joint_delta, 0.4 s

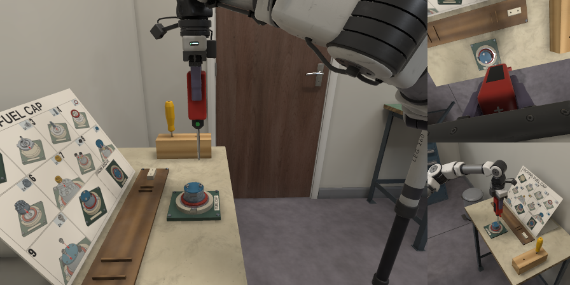R joints -44 112 76 86 69 105 -53, 758 -26 273, 0 1 -100, 9 -100 -1, 42. Torso joints 622. Camera 681 565 385, 6 -93 -37, -100 -6 -1

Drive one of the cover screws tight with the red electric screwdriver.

R431478499537512493538490
